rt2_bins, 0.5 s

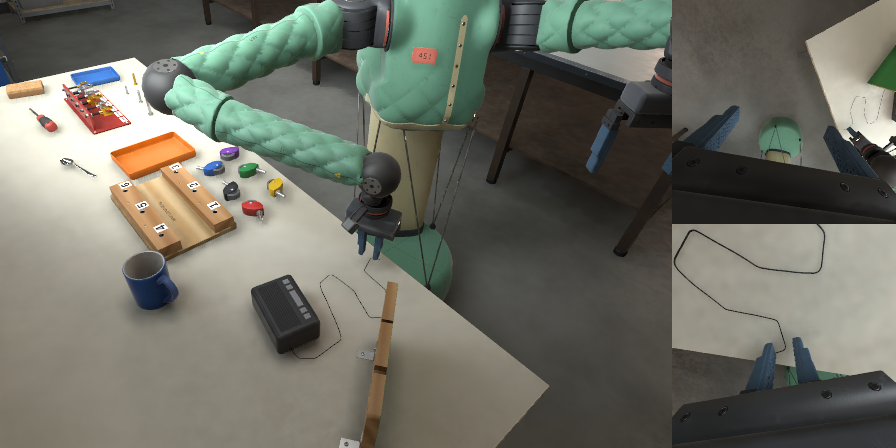R 657 -210 37, 0 0 -100, -45 -89 0, 24. L 813 148 384, 0 0 -100, 0 -100 0, 110. Camera 1373 -327 744, -75 4 -66, 2 100 4

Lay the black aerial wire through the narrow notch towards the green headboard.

0 127 129 119 128 128 133 200 128 128 128 128 128 128 0
